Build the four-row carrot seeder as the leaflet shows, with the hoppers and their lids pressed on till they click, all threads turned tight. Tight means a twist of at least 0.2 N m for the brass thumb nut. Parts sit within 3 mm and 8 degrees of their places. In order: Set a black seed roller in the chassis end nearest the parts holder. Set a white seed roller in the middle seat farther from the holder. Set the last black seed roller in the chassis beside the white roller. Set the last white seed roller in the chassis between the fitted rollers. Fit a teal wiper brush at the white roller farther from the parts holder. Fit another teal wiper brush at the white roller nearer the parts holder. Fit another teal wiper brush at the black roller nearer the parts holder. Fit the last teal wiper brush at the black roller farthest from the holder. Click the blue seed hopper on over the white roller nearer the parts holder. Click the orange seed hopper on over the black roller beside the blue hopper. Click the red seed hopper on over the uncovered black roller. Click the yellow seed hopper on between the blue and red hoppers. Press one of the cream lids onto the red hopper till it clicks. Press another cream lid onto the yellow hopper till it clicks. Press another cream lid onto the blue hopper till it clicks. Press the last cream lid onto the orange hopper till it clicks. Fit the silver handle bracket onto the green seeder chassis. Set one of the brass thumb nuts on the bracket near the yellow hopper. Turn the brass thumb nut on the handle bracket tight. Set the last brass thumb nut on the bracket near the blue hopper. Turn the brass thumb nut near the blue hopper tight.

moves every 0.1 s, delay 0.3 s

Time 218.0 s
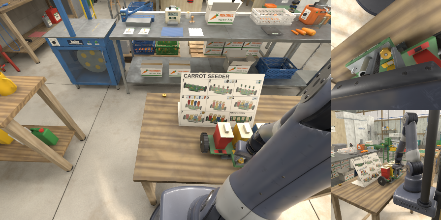C549 R584659313501600508401500511031e556528276

R500500500500447496500
R500500500500446496500
R500500500500446496500
R500500500500446496500
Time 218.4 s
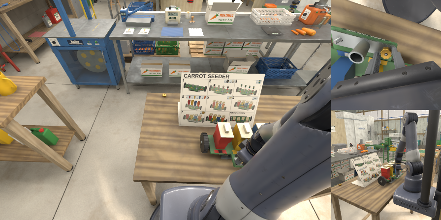C549 R584659314501600508426506433031e556528276

R500500500500450496500
R500500500500469498500
R500499499500492500488
R501499499500521501500
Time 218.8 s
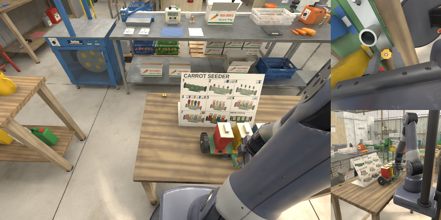C549 R584659314501600508497508400031e556528276

R501500501500544503500
R500500501500553504500
R500500501500554504500
R500500501501555504500
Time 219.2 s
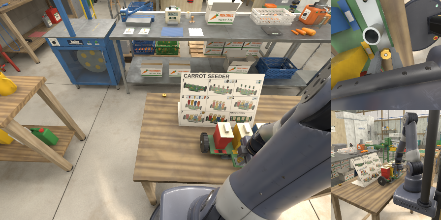C549 R584659313501600507473507404025e556528277

R500500501501556504500
R500500501500556504500
R500500501500555504500
R500499501500555504500
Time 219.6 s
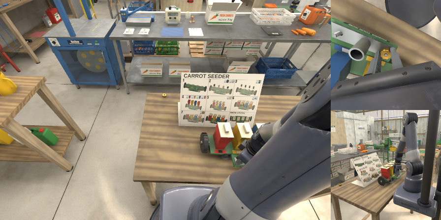C549 R584659313501600508411504455024e556528277

R500499501501555504500
R500499501501555505500
R501499501501555505500
R501499501501555505500
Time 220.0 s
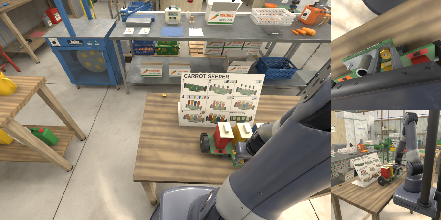C549 R584659313502600507407499536024e556528276

R501499501501554504500
R501499501501554504500
R501499501502551504500
R501499501502533503500
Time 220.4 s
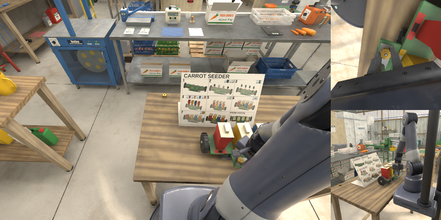C549 R584659313501600506464494593024e556528277

R501499501502507501510
R501499501501479498507
R500500500501456497500
R499500500501447497500
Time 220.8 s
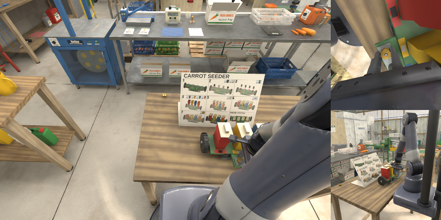C549 R584659313500600507511493599029e556528277

R500500499500446496500
R500500499500446496500
R500500500500445496500
R500500500500446496500
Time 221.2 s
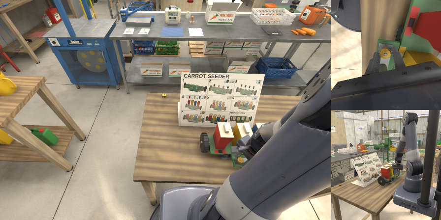C549 R584659313501600508441494581031e556528276

R500500500500446496500
R500500500500446496500
R500500500500446496500
R500499500500446496500
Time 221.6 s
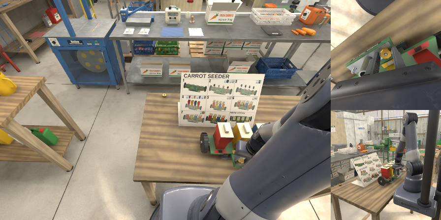C549 R584659314501600508400500510031e556528276

R500499500500445496500
R500500500500445496500
R500500499500445496500
R500500499500445496500
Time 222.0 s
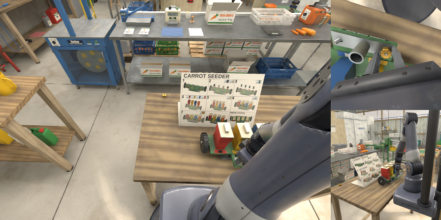C549 R584659314501600508425506434031e556528276

R500500500500449496500
R500500500500468498500
R501500500500488499500
hold
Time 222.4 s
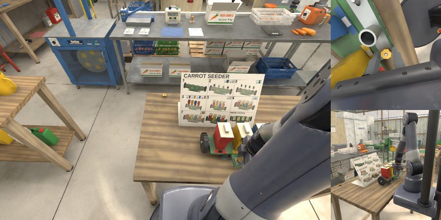C549 R584659313501600508496508400031e556528276

hold
R500499500500523502487
R500499500500545503500
R500500500500552504500
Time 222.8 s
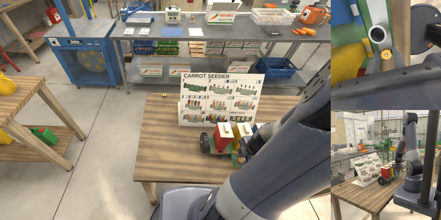C549 R584659314501600508507508401031e556528276

R500500501500551504500
R500500501500552504500
R500500501500552503493
R500500501501552503504
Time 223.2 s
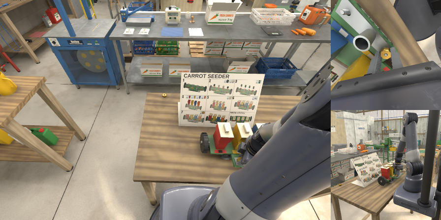C549 R584659313500600507439506421024e556528277

R500500501501553504500
R500499501501553504500
R500499501500548504500
R500499501500530503500
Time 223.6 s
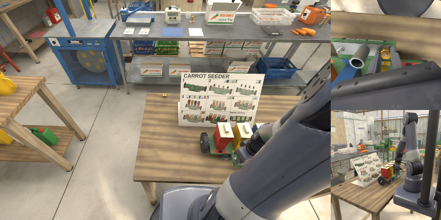C549 R584659313501600508401502488024e556528276

hold
hold
hold
hold
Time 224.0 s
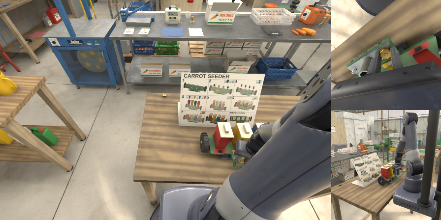C549 R584659313501600507406499533025e556528276

R500500500501515502500
R500500500501526502500
R500500500500520502500
R500500500500508501490
hold
